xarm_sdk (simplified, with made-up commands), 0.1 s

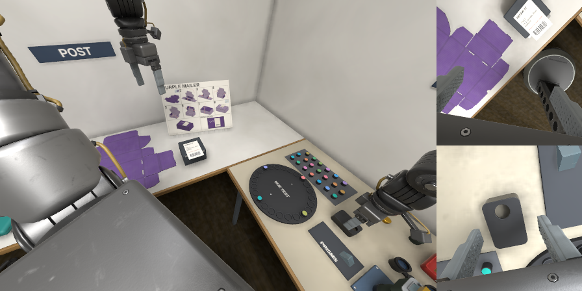R 551 -219 927, -1 0 -100, -88 48 0, 70. L 373 529 1268, 0 0 -100, 0 -100 0, 110. Base. Head 37 44. Camera 117 50 1464, 57 43 -69, 60 -80 0
right.set_servo_cartesian([550.7, -218.7, 927.1, 179.8, -0.3, -118.9])
right.set_gripper_position(541)
left.set_servo_cartesian([372.5, 529.4, 1268.3, 180.0, 0.0, 0.0])
left.set_gripper_position(850)
base.move(0.0, 0.0, 0.0)
head.move(37.1, 43.8)

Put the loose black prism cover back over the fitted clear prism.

right.set_servo_cartesian([558.5, -213.9, 919.9, 180.1, 0.0, -119.0])
left.set_servo_cartesian([371.7, 528.9, 1268.8, 180.0, 0.0, 0.0])
